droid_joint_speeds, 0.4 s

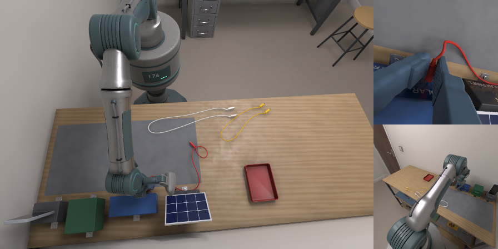R joints 18 61 67 11 55 -11, 691 -178 42, 0 17 -99, 24 96 17, 10. Torso joints 253. Base. Camera 815 -99 852, -37 17 -91, 33 94 4

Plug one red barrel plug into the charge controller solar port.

[0.00, 0.08, -0.16, -0.01, 0.08, 0.02, 0.94, 0.000, 0.000, 0.000, 0.000]
